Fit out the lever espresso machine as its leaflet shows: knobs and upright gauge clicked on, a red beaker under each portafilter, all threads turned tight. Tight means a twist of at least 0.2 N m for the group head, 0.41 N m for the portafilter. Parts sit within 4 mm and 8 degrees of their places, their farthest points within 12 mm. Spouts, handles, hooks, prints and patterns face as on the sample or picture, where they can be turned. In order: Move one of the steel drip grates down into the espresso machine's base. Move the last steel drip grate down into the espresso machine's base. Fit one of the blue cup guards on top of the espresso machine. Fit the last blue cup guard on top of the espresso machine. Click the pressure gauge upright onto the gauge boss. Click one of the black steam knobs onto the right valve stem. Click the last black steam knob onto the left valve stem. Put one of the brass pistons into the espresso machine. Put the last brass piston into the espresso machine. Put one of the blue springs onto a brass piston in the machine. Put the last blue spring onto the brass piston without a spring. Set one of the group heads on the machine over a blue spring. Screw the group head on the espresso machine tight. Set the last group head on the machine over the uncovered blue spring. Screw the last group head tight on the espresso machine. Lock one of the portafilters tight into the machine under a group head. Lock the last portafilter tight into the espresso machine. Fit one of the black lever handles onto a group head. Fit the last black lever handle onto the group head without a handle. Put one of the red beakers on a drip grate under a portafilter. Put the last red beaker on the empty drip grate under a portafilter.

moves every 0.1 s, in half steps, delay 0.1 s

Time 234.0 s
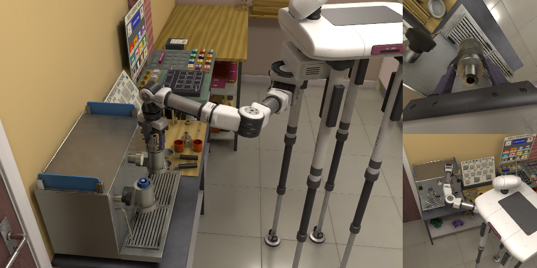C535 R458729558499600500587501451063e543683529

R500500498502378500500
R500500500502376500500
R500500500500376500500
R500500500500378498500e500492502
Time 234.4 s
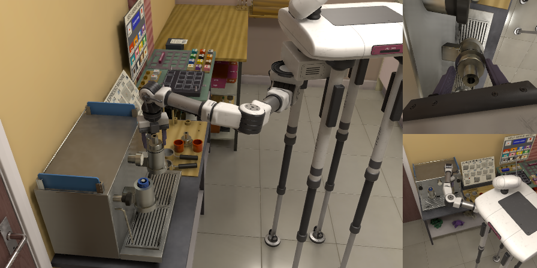C535 R458729558499600501593501538063e544680529

R500500500500378500500
R500500500500378500500
R500498500500378500500
R500498500502378500500
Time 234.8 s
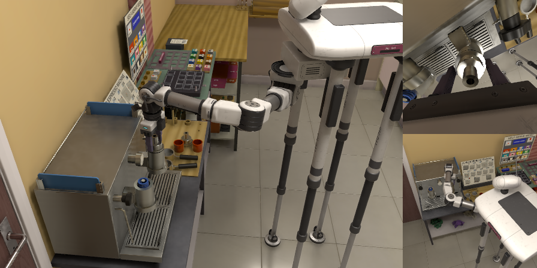C535 R458729558499600500528500596063e544677529

R500500500500378500500
R500500500500378500500
R500500500500378500500
R500500500500378500500
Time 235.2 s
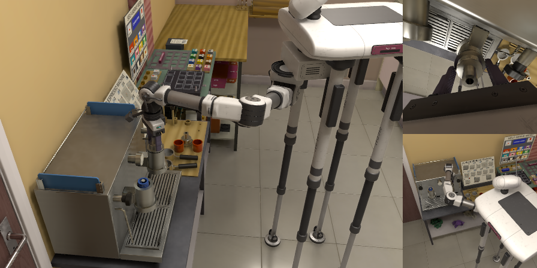C535 R458729559499600500443499582063e544673530

R500500500500378500500
R500500500500378500500
R500500500502378500500
R500500500502378500500
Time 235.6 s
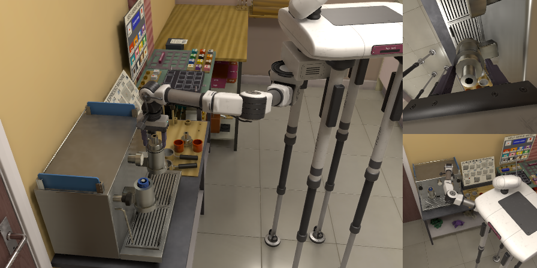C535 R458729558499600500400499507063e545668532

R500500500500378500500e501480508
R500498500500386500460
R500498500500428500460
R500500500500472500460
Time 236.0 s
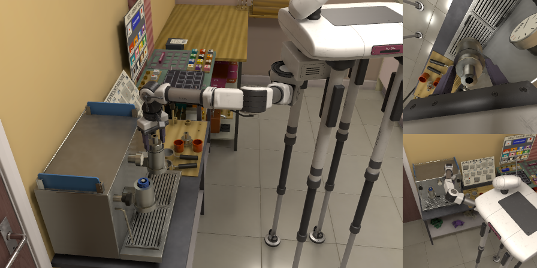C535 R458729558499600500431499428063e545663533

hold
R498500498500500500460
R500500500500502500490
R500500500500510500490
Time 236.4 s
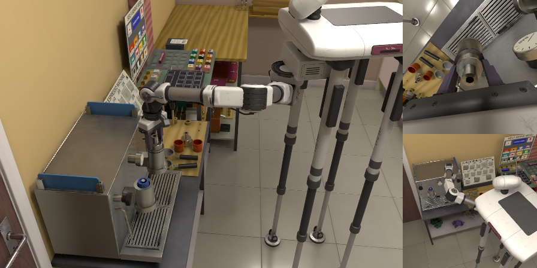C535 R458728559499600500441500420052e545662534

R500500500500550500490
R500500498500594500500
R498500498500616500500
R498500498500622500500
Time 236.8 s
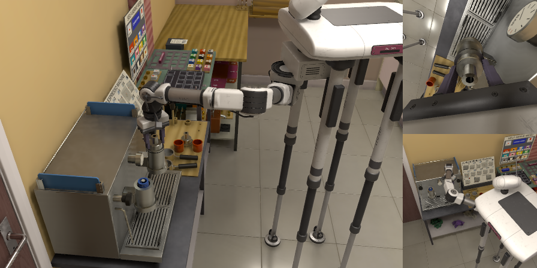C535 R458728559499600501411499455052e545665533

R498500498500622500500
R498500498500622500500
R498500498500622502500
R496500498500622502500
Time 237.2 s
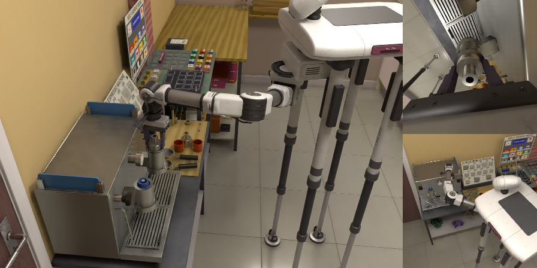C535 R458729559499600501409499542052e545670531

R496500498500622502500
R496500498500622502500
R496500498500622502500
R496500500500622502500
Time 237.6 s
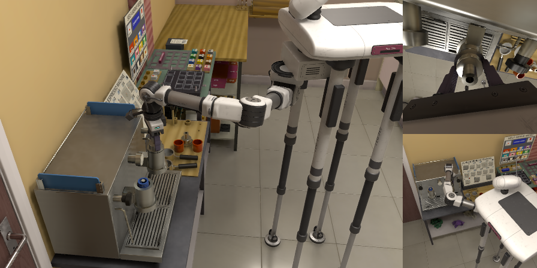C535 R458729559500600501476499597052e544674530

R496500500500622502500
R496500500500622502500
R496500500502622502500
R496500502502622502500
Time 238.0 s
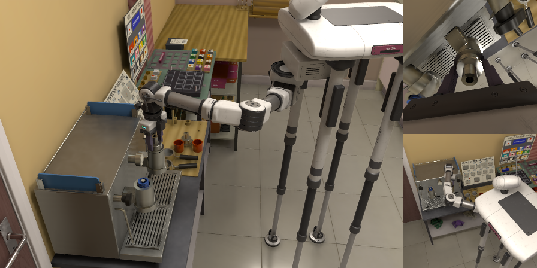C535 R458729558500600500560500580052e544678529

R496500502502622502500
R496500502502622502500
R496500502502622502500
R498500502502624502500
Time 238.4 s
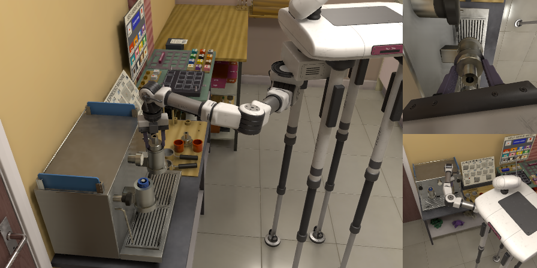C535 R458729558499600500600501503052e544681529

R498500502502624500500
R498500502502614500500
R500500502502572500500
R500498502502528500500
